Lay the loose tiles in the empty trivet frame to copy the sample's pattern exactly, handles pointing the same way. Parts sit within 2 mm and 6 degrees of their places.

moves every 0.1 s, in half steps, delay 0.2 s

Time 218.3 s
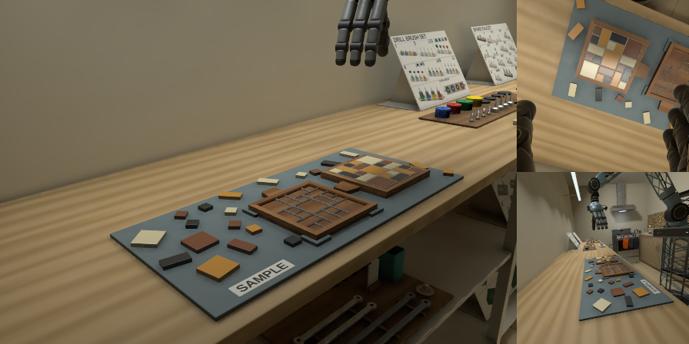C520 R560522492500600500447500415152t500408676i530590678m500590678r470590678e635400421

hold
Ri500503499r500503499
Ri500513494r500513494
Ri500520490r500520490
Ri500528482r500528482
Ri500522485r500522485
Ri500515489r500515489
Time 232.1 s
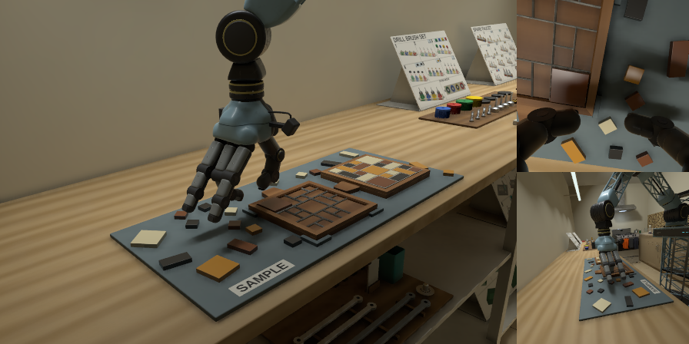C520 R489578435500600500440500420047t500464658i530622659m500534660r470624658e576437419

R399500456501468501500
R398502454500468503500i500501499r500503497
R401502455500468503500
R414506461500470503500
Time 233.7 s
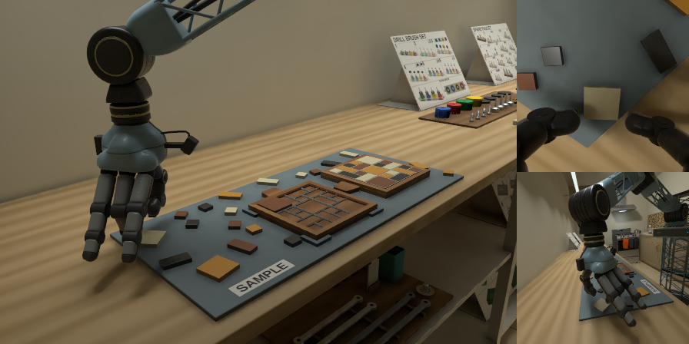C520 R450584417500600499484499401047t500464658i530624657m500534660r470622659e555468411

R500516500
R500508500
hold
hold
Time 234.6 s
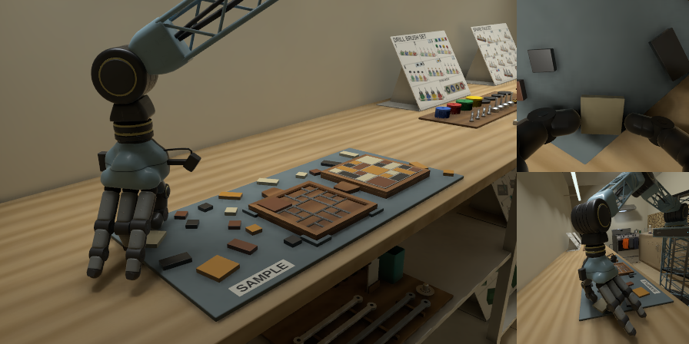C520 R450589417500600499484499401043t500465658i530624657m500531660r470622660e554470411

Rt500506500m500495500
Rt500502500m500499500
Rt500502499i500499502m500498499r500502498
Ri500498502m500497498r500500499
Ri500496504r500499500
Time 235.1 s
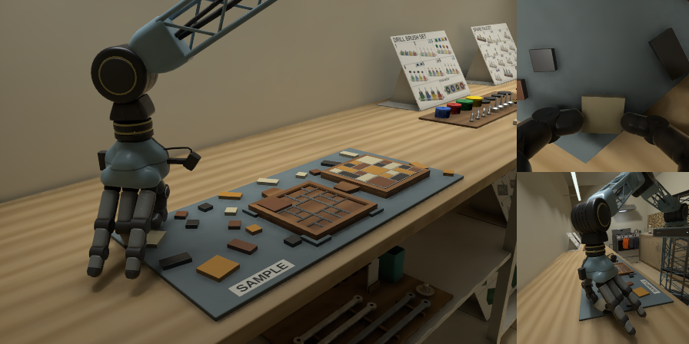C520 R450589417500600499484499401038t500468659i530625657m500529661r470621660e554470411

Ri500493506
R500492500
R500480500i500495504r500504497
R510462502500502500500
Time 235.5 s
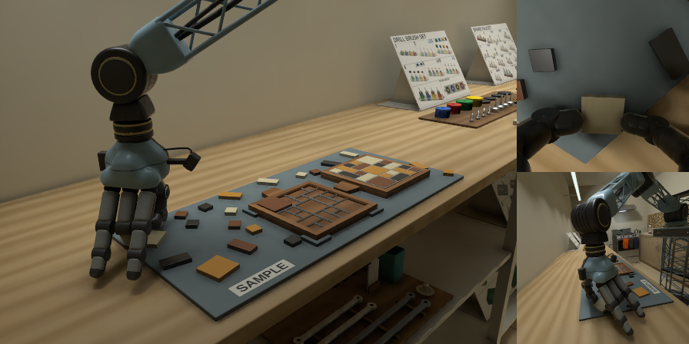C520 R450589417500600499484499401038t500467658i530619662m500529660r470615665e554470411

R524448506500508500500
R550446514500514500500
R581462522500520500500
R602480527500522500500
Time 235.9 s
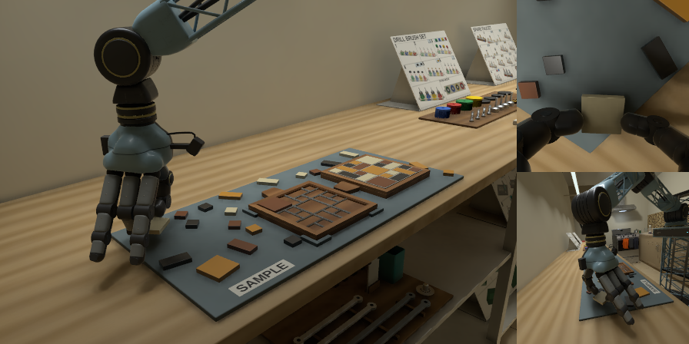C520 R454580418499600499479499402038t500467658i530616664m500529660r470620662e559460412

R610490528500522500500
R610496528499522499500
R610498528499522499500
R610500528499522499500
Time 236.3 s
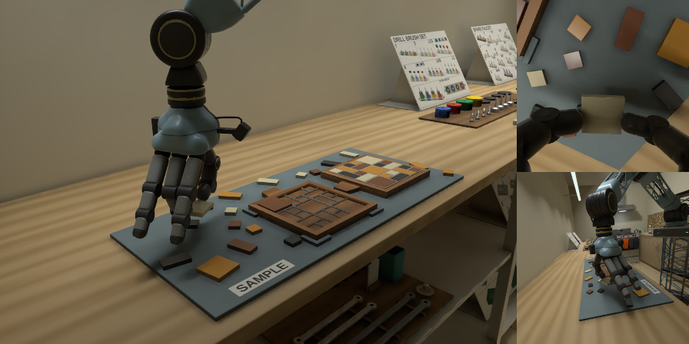C520 R476577424498600500464499407038t500467658i530616664m500529660r470620661e572441416

R610500528500522497500
R610500528500522497500
R609498526499520499500
R610498528499522499500
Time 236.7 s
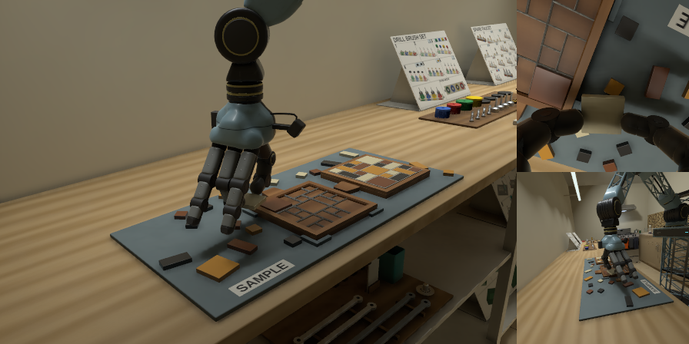C520 R499577429498600500449499414038t500467658i530616664m500529660r470620661e583429418

R610498528499522499500
R609500526500522497500
R610502528500522497500
R601508526499520499500
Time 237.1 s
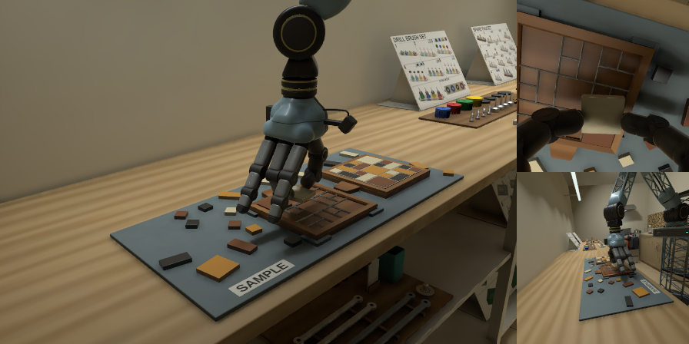C520 R521577435498600500436499423038t500467658i530616664m500529660r470620661e595419418

R584516522499518499500
R559522515499514499500
R531524507500512497500
R513520502
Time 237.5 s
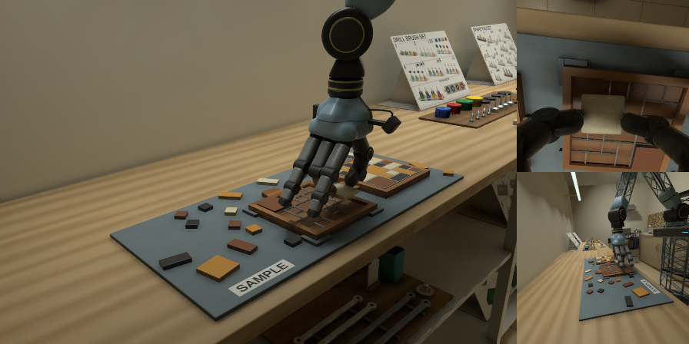C520 R539580439499600500427499432038t500467658i530616664m500529660r470620661e602415420

R503510500
hold
hold
hold
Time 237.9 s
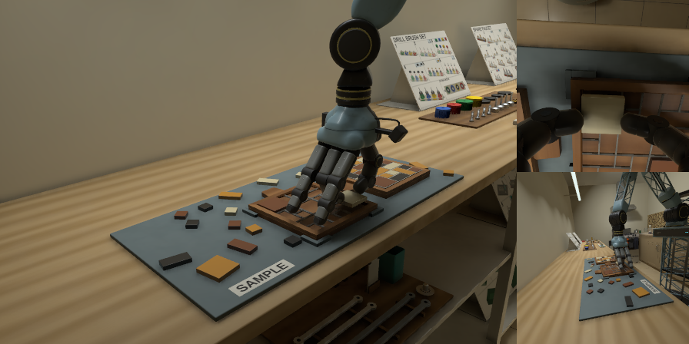C520 R540583440500600500425500434038t500467658i530616664m500529660r470620661e600416420

R500504500
R501510501
R501514501m500498499
R499512501t500501499
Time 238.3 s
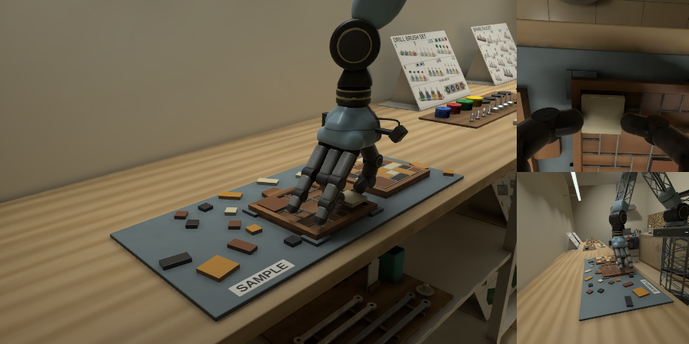C520 R540584440500600500425500434038t500467658i530616664m500529660r470620661e600417420

R500508500499500501500
hold
hold
R500500500
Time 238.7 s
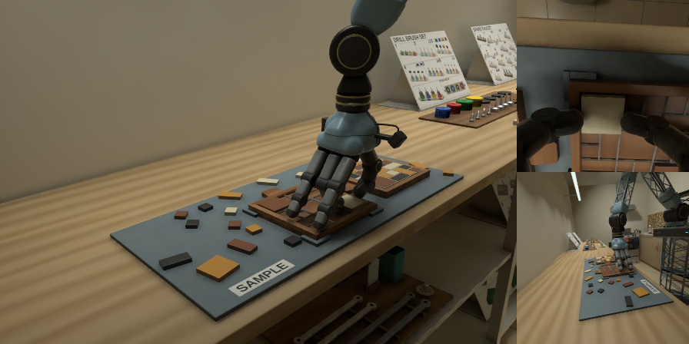C520 R540585440499600499425499434038t500467658i530616664m500529660r470620661e599418422

Ri500501499
hold
hold
Rt500501500i500500501m500499500
R500496500t500499500m500501500
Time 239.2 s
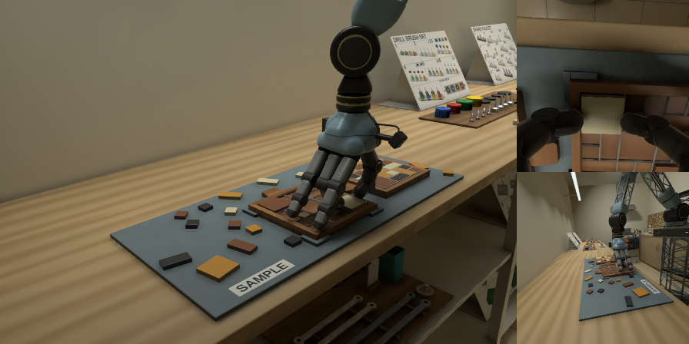C520 R540586440499600499425499434038t500467658i530617663m500529660r470620661e599418422

R500486500
R503476503t500498500m500502500
R516468515500490500500t500496500i500503498m500504500r500502498
R531464532499478501500t500497500i500505495m500504500r500503497
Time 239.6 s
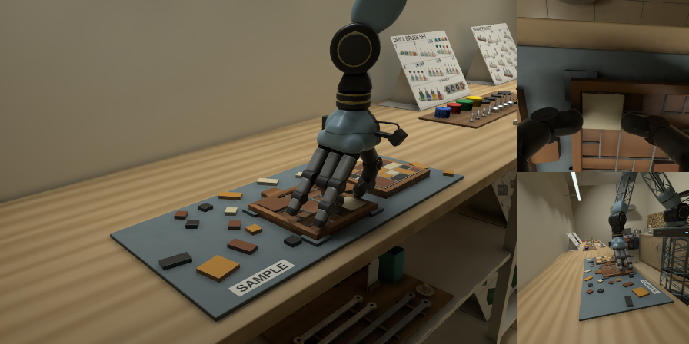C520 R541583440499600499425499434040t500466658i530617664m500530660r470620661e601416421

R549474552497468503500i500506495r500504496
R564488566497464503500i500505496
R571496574497462503500
R569498575497460503500i500504496
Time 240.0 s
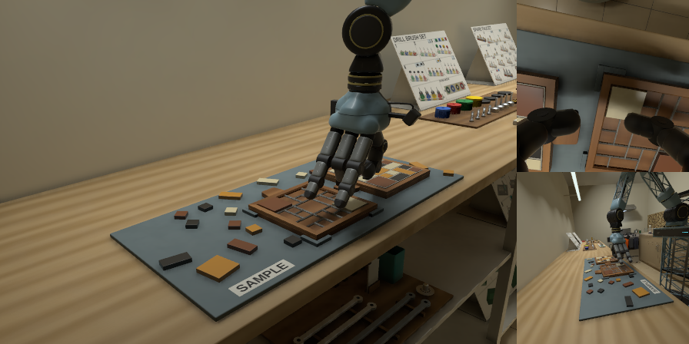C520 R550578450498600498440497420046t500464658i530621661m500534660r470619662e613413428

R569500575496460501500
R569502575497462500500i500503497
R571500574497462500500
R569500572496460501500i500503497
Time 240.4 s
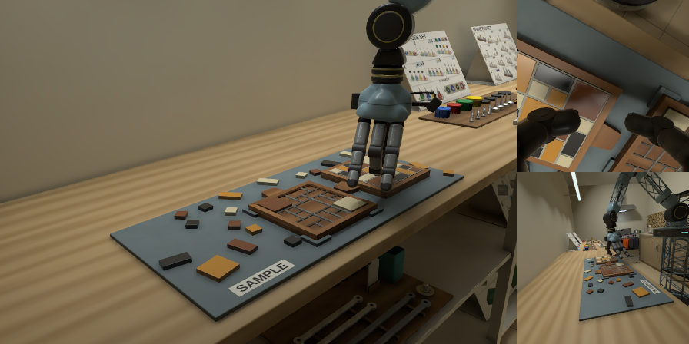C520 R564578465498600495465495406046t500464658i530621660m500534660r470619662e628415440

R571500574496460501500
R569502575497462500500
R568500573497462500500i500503497
R567502569497462500500
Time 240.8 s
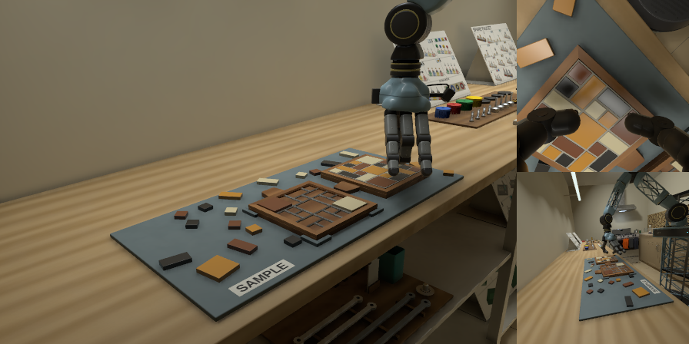C520 R578578480499600492493492401046t500464658i530620661m500534660r470619662e643419450

R562508563497464500500i500503497
R548512551497470500500i500503497
R529516533499478499500i500503497
R516518518500484500500i500503497
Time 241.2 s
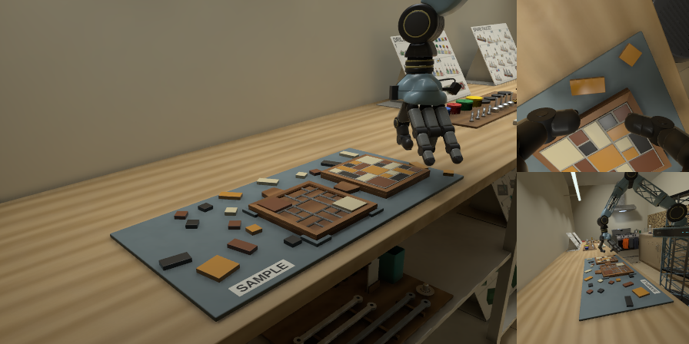C520 R591579493501599490519489402046t500464658i530618663m500534660r470619662e655424457

Ri500503497
hold
Ri500505496
hold
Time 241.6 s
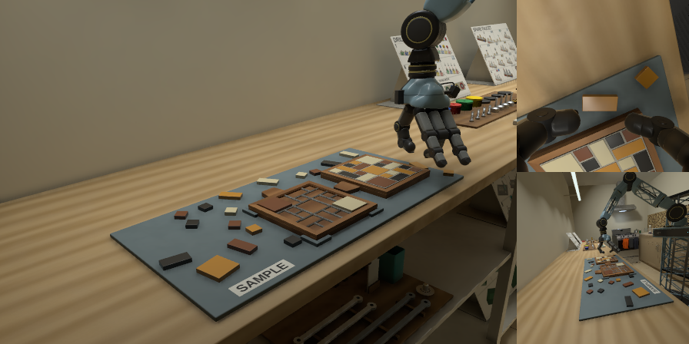C520 R593581495502599489526489404046t500464658i530616665m500534660r470619662e656427460

R500504500
R501516499i500505496
R501530499500500497500i500505496
R500536500
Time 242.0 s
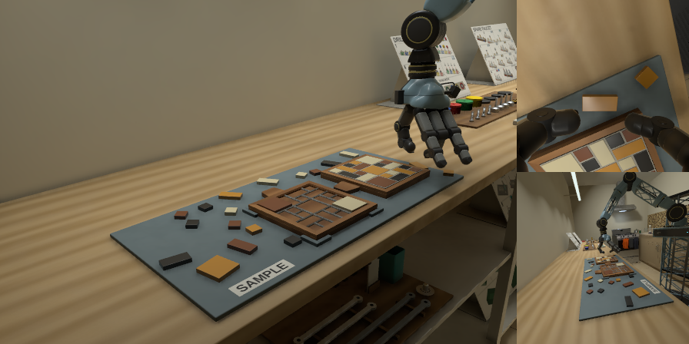C520 R593583495502599490525490404046t500464658i530621660m500534660r470619662e656427460

R500532500
R500520500i500502498
hold
R500502500
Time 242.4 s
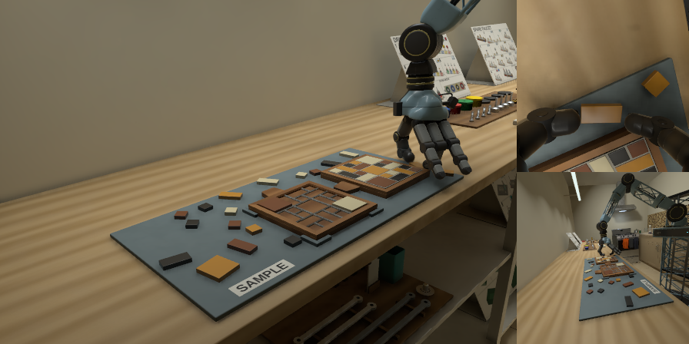C520 R593589495503599489525489404046t500464658i530623659m500534660r470619662e653431463

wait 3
Rt500502500i500502498m500496500r500505495
Rt500504500m500495500
Rm500495500
Rm500495500
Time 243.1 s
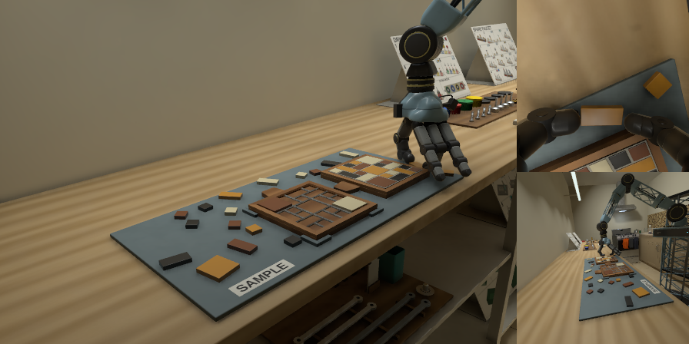C520 R593589495503599490525489404043t500465658i530622659m500531660r470619662e653431463

Rt500505500m500495500
Rt500502500i500502498m500497499r500505496
Ri500499500r500503497
Rt500501499i500499501r500502499
R499492499
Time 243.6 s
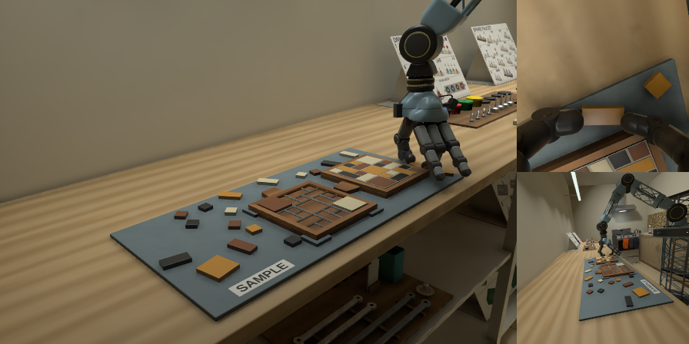C520 R593589495503599490525489404038t500467658i530621660m500529661r470620661e653431463

R499480499i500501499r500500499
R495464494501504501500r500499501
R485450486501512501500t500502500r500496503
R465448467503522500500i500498501
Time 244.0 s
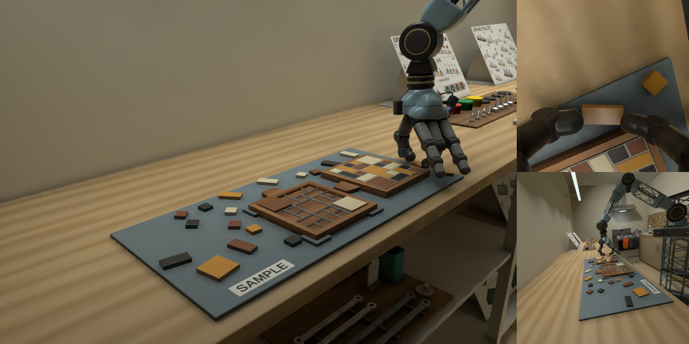C520 R593585495503599490524490404038t500467658i530619662m500529661r470620661e654428461

R444462446501528499500i500497502r500498501
R428480431501530499500t500502499i500497502r500499501
R421494426503530500500
R419498424503532500500
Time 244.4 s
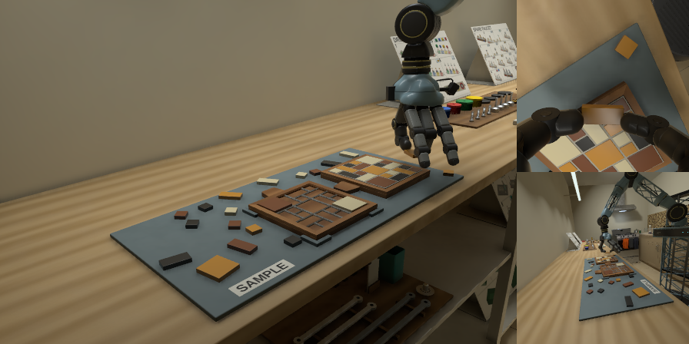C520 R582578485501600491507491401038t500467658i530617663m500529661r470617664e647421453

R421500423501532501500
R421498426501530501500i500499501r500500499
R424498426503530500500
R421500423503530500500r500500499
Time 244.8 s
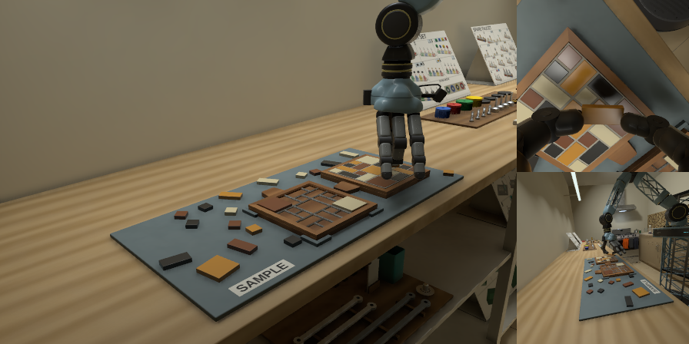C520 R566577470499600493484493402038t500468658i530616664m500529661r470616665e632418445

R421500423503532500500
R421500426501532499500
R421498426501530499500
R419500425503530500500
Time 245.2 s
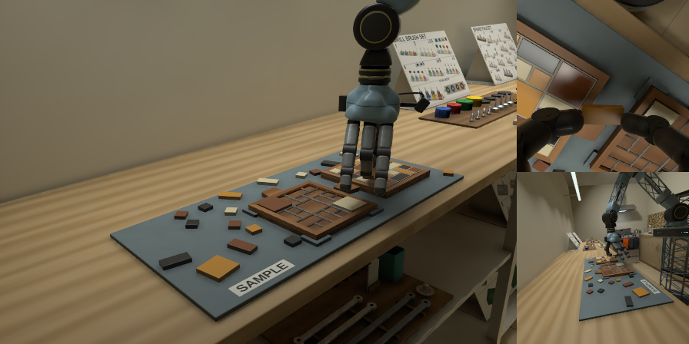C520 R550577454498600496461495408038t500468658i530615664m500529661r470615664e617416435

R422498425503530500500
R422500425501530499500
R421500426501530499500
R429508432503528497500
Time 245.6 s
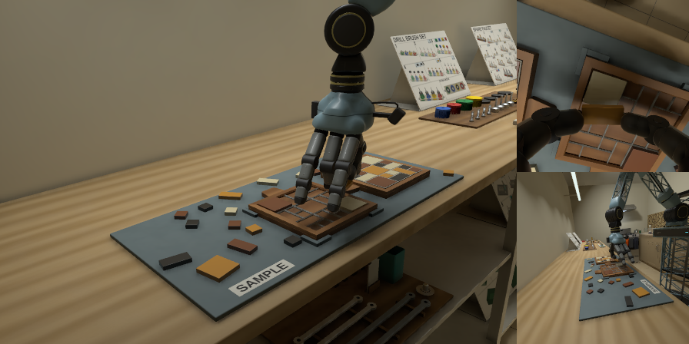C520 R533577439498600497442497418038t500468658i530615665m500529661r470615664e603416424

R438516443503526500500
R458524459503522500500
R477524480501516499500
R492518491500508500500
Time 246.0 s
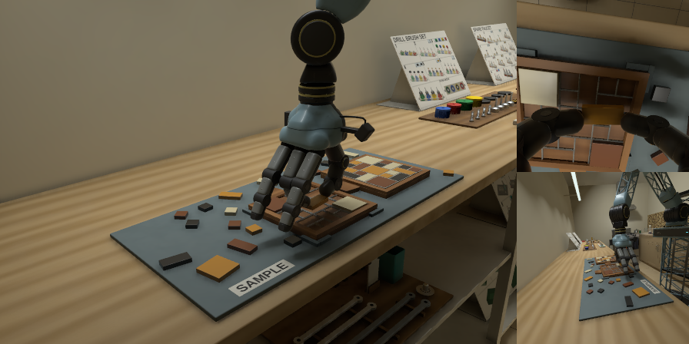C520 R521580427499600499428499431038t500468658i530615665m500529661r470615664e591420415

hold
R500502500
hold
hold
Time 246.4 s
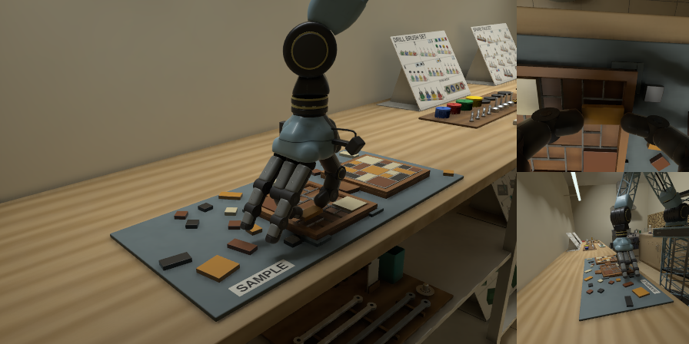C520 R520583426499600500425499434038t500468658i530615665m500529661r470615664e589421414

R500504500500502500500
R499510501500504500500
R497514500
R497512500
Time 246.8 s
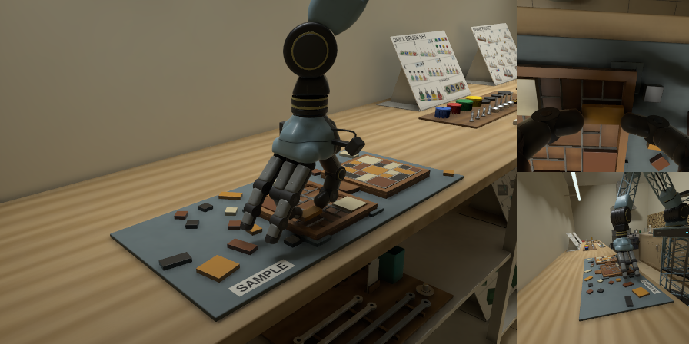C520 R520584426499600500424499435038t500468658i530615665m500529661r470615664e588422414

R500506500
R500504500
hold
hold
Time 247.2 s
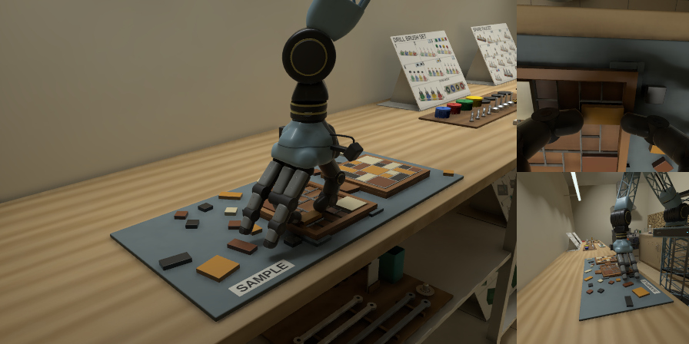C520 R519585426499600499424499435038t500467658i530615665m500529660r470615664e587423414

hold
Rt500501500m500499500
R500498500t500501500m500499500
R500488500t500499500m500501500
R497476500500502500500
R480468502500510500500t500498500m500502500
